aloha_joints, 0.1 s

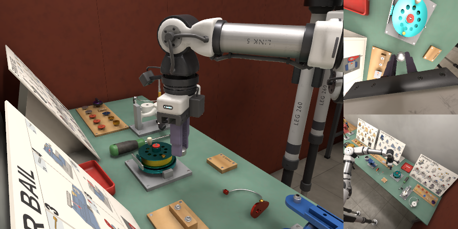R joints -28 110 85 99 70 91 -2, 692 -210 103, 1 0 -100, -94 -33 -1, 24. Torso joints 495. Base. Camera 1056 113 377, -67 -64 -38, -68 73 -2
[-0.481, 1.926, 1.480, 1.736, 1.213, 1.593, -0.038, 0.22, 0.495, 0.000, 0.000, 0.000]

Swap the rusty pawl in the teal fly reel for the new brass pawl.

[-0.370, 1.934, 1.488, 1.674, 1.207, 1.606, -0.533, 0.13, 0.496, 0.000, 0.000, -0.001]
